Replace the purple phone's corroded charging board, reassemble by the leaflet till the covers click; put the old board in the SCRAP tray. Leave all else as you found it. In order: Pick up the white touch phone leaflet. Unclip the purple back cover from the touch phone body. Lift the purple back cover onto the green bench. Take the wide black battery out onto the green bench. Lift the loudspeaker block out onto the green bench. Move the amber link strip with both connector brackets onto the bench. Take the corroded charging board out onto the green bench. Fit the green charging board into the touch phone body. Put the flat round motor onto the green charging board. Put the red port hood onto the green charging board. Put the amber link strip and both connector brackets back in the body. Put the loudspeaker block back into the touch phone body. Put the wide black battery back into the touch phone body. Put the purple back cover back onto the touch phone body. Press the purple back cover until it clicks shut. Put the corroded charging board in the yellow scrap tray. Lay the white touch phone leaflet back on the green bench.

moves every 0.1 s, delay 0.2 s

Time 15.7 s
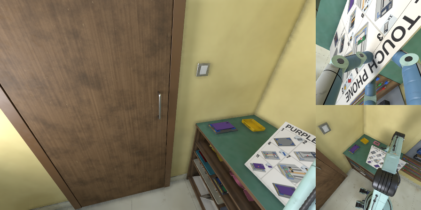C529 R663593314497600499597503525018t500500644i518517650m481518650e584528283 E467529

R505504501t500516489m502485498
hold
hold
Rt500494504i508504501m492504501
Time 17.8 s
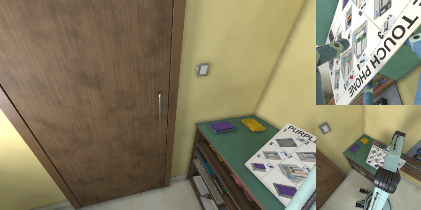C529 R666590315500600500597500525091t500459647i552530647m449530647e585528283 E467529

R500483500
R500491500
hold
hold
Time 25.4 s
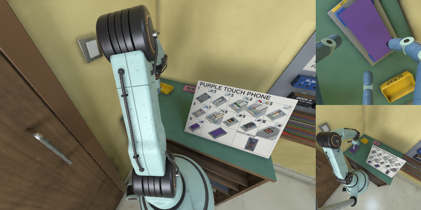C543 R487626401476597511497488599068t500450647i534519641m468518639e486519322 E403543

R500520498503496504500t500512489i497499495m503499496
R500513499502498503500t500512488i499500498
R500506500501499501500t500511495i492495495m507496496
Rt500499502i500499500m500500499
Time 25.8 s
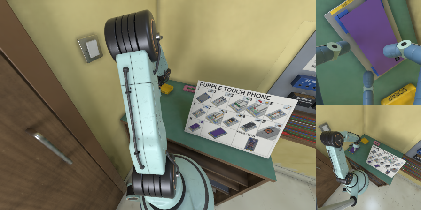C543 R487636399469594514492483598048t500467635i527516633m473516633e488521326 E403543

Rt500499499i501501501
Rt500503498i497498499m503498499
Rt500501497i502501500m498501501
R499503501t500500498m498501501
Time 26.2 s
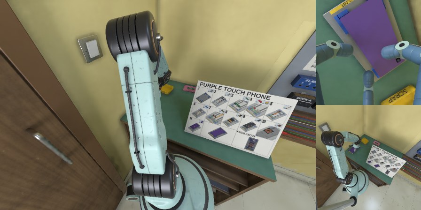C543 R487636399470594513492483598042t500470634i524514632m476515631e488521327 E403543

R497506502i503502501
R498510501500501500500
R499512500500502500500
R500511500
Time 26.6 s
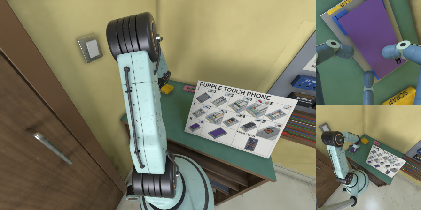C543 R486638400470594514493483598047t500469633i527515632m473516632e488522328 E403543

R500508500500501500500
R500505500
hold
hold
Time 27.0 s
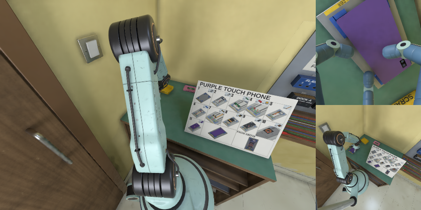C543 R486642400470594514494484598047t500468633i527516632m473516632e488523330 E403543

hold
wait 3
R500505500
R500511500
R500511500
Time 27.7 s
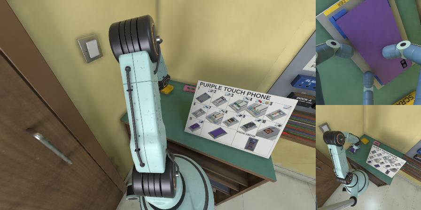C543 R486643400470594514494484598047t500468633i527516632m473516632e488524331 E403543

R499507500
R498504501
R497502502
R497502502
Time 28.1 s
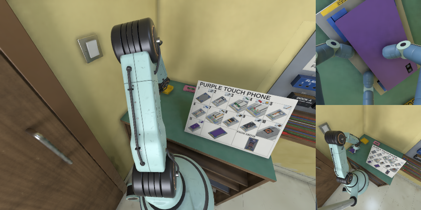C543 R486646400470594514494484598047t500468633i527516632m473516632e488525333 E403543

R496501502501500502500
R497501501503500505500
R498501501504500508500
R498501500504500509500
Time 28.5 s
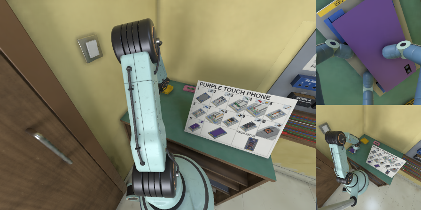C543 R485646401467593515495482598047t500468632i527516632m472515632e488525333 E403543

R499501500505500510500
R499501500505501511500
R499501500505501510500
R499502500503500507500t500500501m501501501
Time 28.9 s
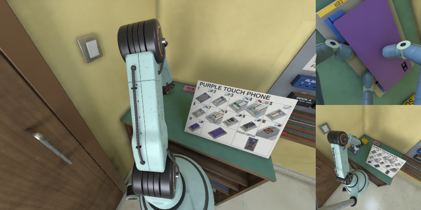C543 R485645401453586522499474597047t500469632i527516632m472515632e492526335 E403543

hold
R498502501
Rm500501502
hold
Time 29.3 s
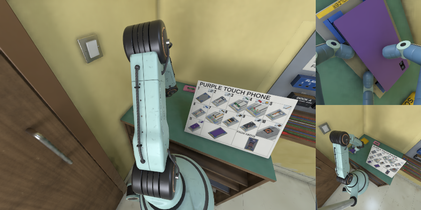C543 R485645401450583523499473596047t500469632i527516632m473516632e494526335 E403543

hold
R500502500498500496500t500499501
R501502499496500491500
R502501499495500488500
R502499499494499487500
R501494500497495490500
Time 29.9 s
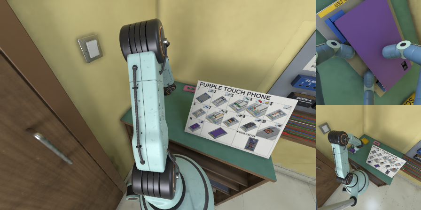C543 R486645400461590518496479598047t500468633i527516632m473517634e491525333 E403543

R499490501501491494500m500499499
R497491503502487495500t500500499
R493493505502483494500
R490495506502482493500
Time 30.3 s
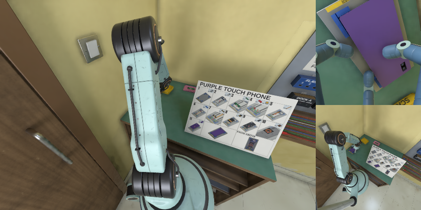C543 R486642400468594514482480596047t500468633i527516632m473516633e488524331 E403543

R490496507502482493500
R489497508502482494500
R489497508502482494500
R489498507501482493500
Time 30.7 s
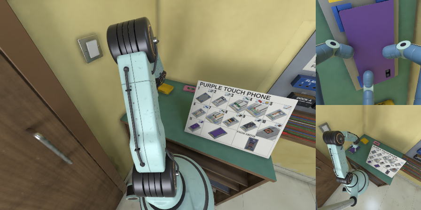C543 R482641403474596509455480587047t500468632i527516632m473516633e485525332 E403543

R490499506501482492500
R491500506500482492500
R492499505500483492500
R494499505500483492500
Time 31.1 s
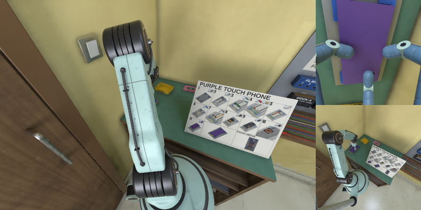C543 R478640406483599504431485571047t500468632i527516632m473516633e482527334 E403543

R494500503500483492500
R495500503499483491500
R496500503499484491500
R498500501499490495500
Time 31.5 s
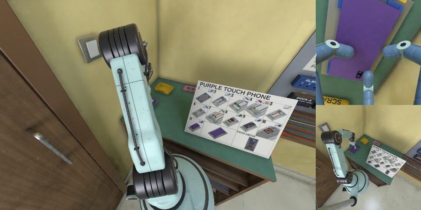C543 R475640407495600501414496551047t500468632i527516632m473516633e478529335 E403543

hold
hold
hold
Rt500491506i492496504m507496504
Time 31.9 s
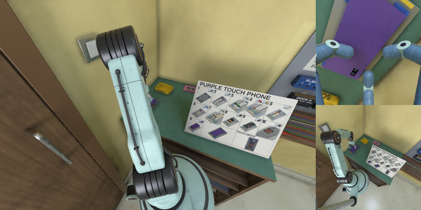C543 R475640408500600500410500543047t500468632i527516632m473516633e477529335 E403543

Rt500477509i501501505m498501505
Rt500478508i504502505m496502505
Rt500485505i508505505m492505505
Rt500493503i507504505m493504505
Rt500496502i506503504m494504504
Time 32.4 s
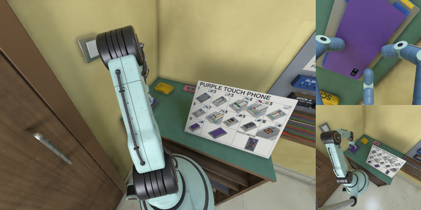C543 R475640408500600500410500543066t500445642i529517639m470517639e477529335 E403543

Rt500495502i506503504m494504504
Rt500493502i506504503m493504503
Rt500492502i506504503m493503503
Rt500495501i505503502
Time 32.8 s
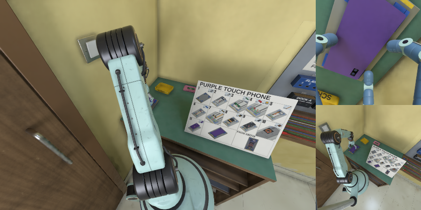C543 R475640408500600500410500543080t500439645i536521644m463522644e477529335 E403543

Rm498501501
hold
R500501500t500499500
R500504500
R500507500500500499500t500499500
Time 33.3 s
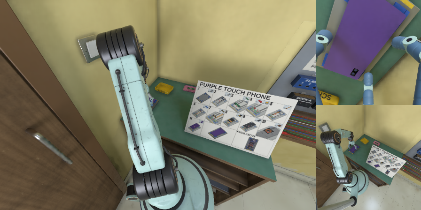C543 R475640408500600500410500543093t500432647i542524646m458524646e477529335 E403543

R499507501t500499500
R499506500t500499500
R500504500t500499500
Rt500499500
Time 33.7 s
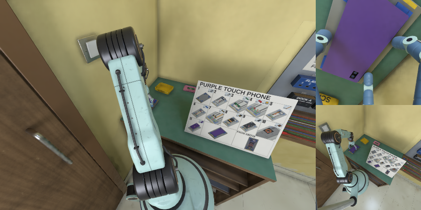C543 R475643408501600500410501543094t500431647i542524646m458524646e476531337 E403543

Rt500499500
Rt500499500
Rt500505501i498498500m503499500
Ri499499501m501499501
Rm501499501
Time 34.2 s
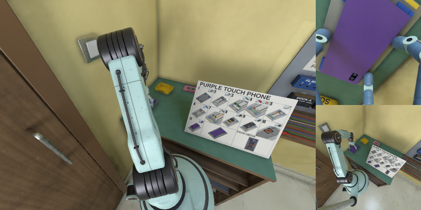C543 R475643408500600500410501543092t500433647i541524646m459524646e476531337 E403543

Rt500503500i499500501m501499501
Rt500504500
Ri498499500m502499500
Rt500505500i498499500m502499500
Rm502499500
Rt500505500m502499500
hold
Ri499498501
Rt500504501
